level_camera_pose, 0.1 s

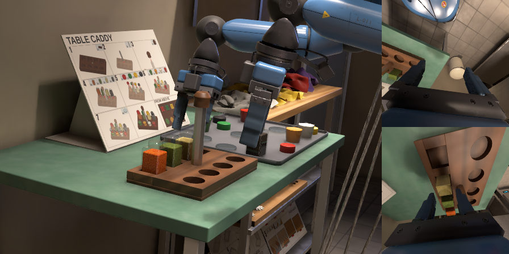R 22 326 1397, -16 94 -29, 88 0 -48, 49. L 127 248 1061, -17 98 3, -20 0 -98, 94. Base. Camera 422, 2 23 97, 100 -8 0
R505582599484594471588500452049 L532562515483598503480500402094 B500500500

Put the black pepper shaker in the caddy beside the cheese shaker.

R511575604486596477586500449056
